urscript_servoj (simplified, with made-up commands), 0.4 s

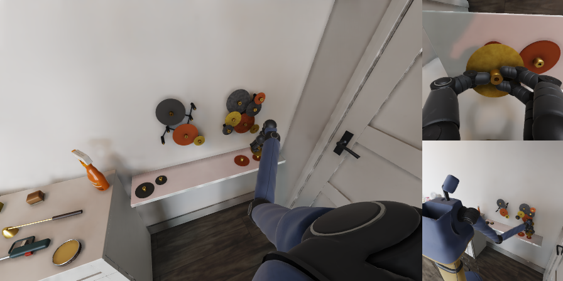R joints 26 17 45 82 -16 -96 -110, 743 -814 99, 26 -13 -96, 21 97 -8, 12, tips 0 -15 157, 15 22 160, -15 17 159. Torso joints 936. Base. Head -30 38. Camera 132 -52 885, 69 -39 -62, -50 -87 0
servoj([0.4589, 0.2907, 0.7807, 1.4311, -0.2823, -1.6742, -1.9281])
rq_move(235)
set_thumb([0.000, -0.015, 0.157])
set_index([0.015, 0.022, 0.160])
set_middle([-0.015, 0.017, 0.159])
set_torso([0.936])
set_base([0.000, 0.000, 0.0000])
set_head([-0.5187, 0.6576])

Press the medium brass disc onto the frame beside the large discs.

servoj([0.3494, 0.1357, 0.6997, 1.7345, -0.2613, -1.5686, -1.8156])
rq_move(255)
set_thumb([0.000, -0.007, 0.153])
set_index([0.015, 0.013, 0.156])
set_middle([-0.015, 0.012, 0.156])
set_base([0.000, 0.000, -0.0003])
